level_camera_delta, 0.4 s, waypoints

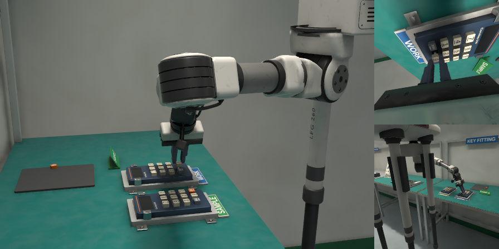R -25 447 1241, -10 90 43, -98 0 -21, 14. Base. Camera 508, 0 27 96, 100 0 0

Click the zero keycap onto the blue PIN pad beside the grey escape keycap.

R500505500500499500487 B501500500
